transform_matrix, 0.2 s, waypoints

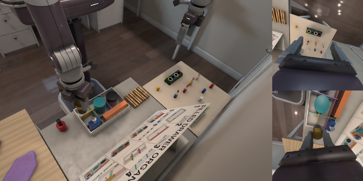R 448 -202 138, 1 0 -100, 90 43 1, 34. L 485 340 248, 0 1 -100, -13 99 0, 94. Base. Camera 776 -300 645, -39 48 -79, 67 74 12
right matrix: -0.430 0.903 0.011 0.448 0.903 0.430 -0.003 -0.202 -0.008 0.008 -1.000 0.138; gripper: 0.034
left matrix: -0.992 -0.130 0.003 0.485 -0.130 0.992 0.005 0.340 -0.003 0.005 -1.000 0.248; gripper: 0.094
base: 0.000 0.000 0.000

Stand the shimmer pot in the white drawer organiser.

right matrix: -0.364 0.932 0.001 0.421 0.932 0.364 0.003 -0.191 0.002 0.001 -1.000 0.117; gripper: 0.000
left matrix: -0.992 -0.130 0.003 0.485 -0.130 0.992 0.005 0.340 -0.004 0.004 -1.000 0.248
